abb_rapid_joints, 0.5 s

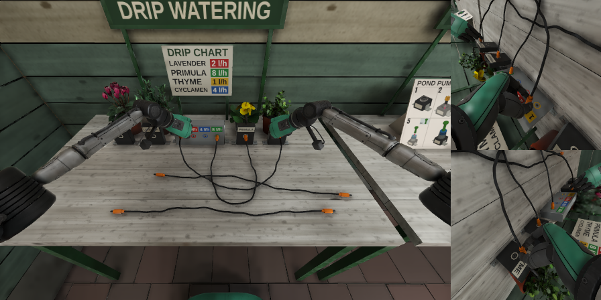R joints 66 41 -66 72 76 -51 -86, 660 -228 99, 64 -26 -72, 0 94 -34, 2, tips 15 34 125, 16 59 126, 7 44 66, -10 42 59, -21 41 53. L joints 62 35 -59 72 67 -55 -82, 662 181 100, 64 25 -72, 2 94 34, 2, tips 16 -35 124, 16 -59 127, 6 -44 66, -10 -42 59, -21 -41 53. Torso joints 319. Base. Head 0 40. Camera 108 0 540, 72 0 -69, -1 -100 0
T_ROB_R: MoveAbsJ [65.7,41.3,-65.7,72.1,75.6,-50.8,-85.5], vmax, fine, tool0;
T_ROB_R: g_MoveTo 2.2;
T_ROB_R: Set_thumb [15.2,34.4,124.6];
T_ROB_R: Set_index [15.9,59.1,126.0];
T_ROB_R: Set_middle [6.7,44.2,65.8];
T_ROB_R: Set_ring [-9.7,41.7,59.0];
T_ROB_R: Set_little [-21.3,40.7,53.2];
T_ROB_L: MoveAbsJ [62.0,34.5,-58.8,72.0,66.9,-54.9,-82.3], vmax, fine, tool0;
T_ROB_L: g_MoveTo 1.8;
T_ROB_L: Set_thumb [15.5,-34.7,124.3];
T_ROB_L: Set_index [15.8,-59.0,126.5];
T_ROB_L: Set_middle [6.4,-44.0,66.0];
T_ROB_L: Set_ring [-10.0,-41.7,58.7];
T_ROB_L: Set_little [-21.3,-41.0,52.9];
Set_torso [319.2];
Set_base [0.0,0.0,0.0];
Set_head [-0.3,40.5];

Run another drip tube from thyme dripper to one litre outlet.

T_ROB_R: MoveAbsJ [63.7,37.7,-64.8,62.9,79.6,-49.0,-95.6], vmax, fine, tool0;
T_ROB_R: g_MoveTo 0.0;
T_ROB_R: Set_thumb [15.3,39.6,123.3];
T_ROB_R: Set_index [16.8,53.1,124.4];
T_ROB_R: Set_middle [6.7,44.3,65.3];
T_ROB_R: Set_ring [-9.8,41.8,58.6];
T_ROB_R: Set_little [-21.0,40.7,52.7];
T_ROB_L: MoveAbsJ [61.0,31.3,-57.7,61.8,73.2,-53.5,-96.3], vmax, fine, tool0;
T_ROB_L: g_MoveTo 0.0;
T_ROB_L: Set_thumb [15.6,-41.0,122.5];
T_ROB_L: Set_index [16.9,-51.4,124.4];
T_ROB_L: Set_middle [6.4,-44.0,65.5];
T_ROB_L: Set_ring [-10.2,-41.6,58.8];
T_ROB_L: Set_little [-20.8,-41.0,52.5];
Set_base [-0.2,0.0,0.0];
